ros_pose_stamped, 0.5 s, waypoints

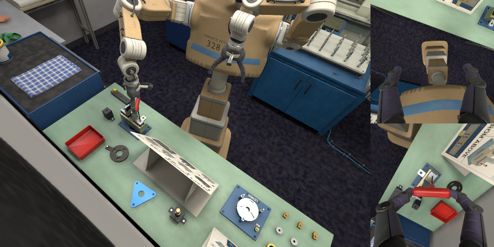R 457 -332 256, -1 -1 -100, 96 28 -1, 73, tips 0 -47 146, 0 43 146. L 281 38 416, 0 0 -100, 0 -100 0, 126, tips 0 75 146, 0 -74 147. Base. Camera 989 41 1004, -56 -13 -82, -31 95 6
right_pose: {position: {x: 0.4570, y: -0.3322, z: 0.2562}, orientation: {x: -0.601, y: -0.799, z: 0.007, w: 0.003}}
right_gripper: {position: 0.0730}
right_thumb: {thumb_x: 0.0000, thumb_y: -0.0468, thumb_z: 0.1459}
right_index: {index_x: 0.0000, index_y: 0.0428, index_z: 0.1463}
left_pose: {position: {x: 0.2808, y: 0.0383, z: 0.4160}, orientation: {x: -1.000, y: 0.000, z: 0.001, w: 0.001}}
left_gripper: {position: 0.1261}
left_thumb: {thumb_x: 0.0000, thumb_y: 0.0746, thumb_z: 0.1460}
left_index: {index_x: 0.0000, index_y: -0.0741, index_z: 0.1465}
base: {forward: 0.0000, left: 0.0000, turn_left: 0.000}

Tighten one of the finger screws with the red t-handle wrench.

right_pose: {position: {x: 0.4562, y: -0.3306, z: 0.2563}, orientation: {x: -0.066, y: -0.998, z: 0.006, w: -0.001}}
right_gripper: {position: 0.0581}
right_thumb: {thumb_x: 0.0000, thumb_y: -0.0140, thumb_z: 0.1392}
right_index: {index_x: 0.0000, index_y: -0.0015, index_z: 0.1324}
left_pose: {position: {x: 0.2810, y: 0.0384, z: 0.4160}, orientation: {x: -1.000, y: 0.000, z: 0.001, w: 0.001}}
base: {forward: -0.0001, left: -0.0001, turn_left: 0.000}
